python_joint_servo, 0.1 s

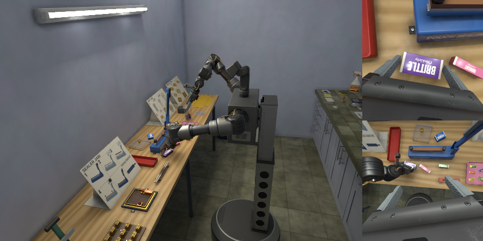R joints 132 27 -102 128 -71 5 -3, 489 -137 367, 46 13 -88, 28 -96 0, 110. L joints 78 9 -101 79 -55 -32 -45, 633 23 30, 48 -15 -86, -30 -95 0, 108. Torso joints 762. Base. Camera -58 1616 1076, 30 -86 -41, -95 -30 -6
right.servo_j([2.296, 0.475, -1.775, 2.238, -1.234, 0.086, -0.053])
right.gripper.move(0.110)
left.servo_j([1.364, 0.156, -1.758, 1.386, -0.952, -0.564, -0.782])
left.gripper.move(0.108)
torso.move(0.762)
base.move(0.000, 0.000, 0.000)

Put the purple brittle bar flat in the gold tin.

left.servo_j([1.364, 0.154, -1.758, 1.384, -0.953, -0.564, -0.781])
left.gripper.move(0.094)
